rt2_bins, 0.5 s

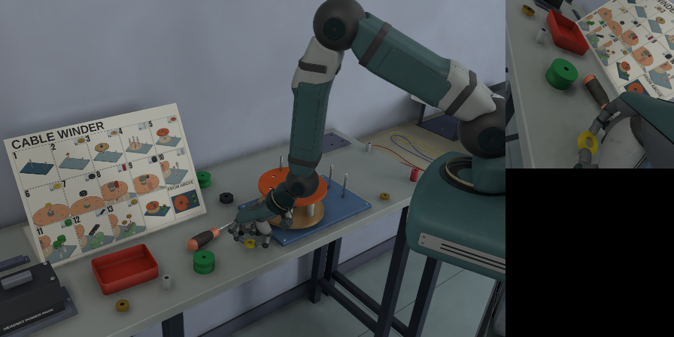R 509 93 19, 0 0 -100, 99 17 0, 12, tips 17 27 106, 18 66 108, 6 44 65. Base. Camera 41 937 787, 42 -76 -49, -86 -50 3

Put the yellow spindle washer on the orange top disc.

0 126 103 197 129 129 114 232 128 128 128 128 128 128 128 128 128 128 128 128
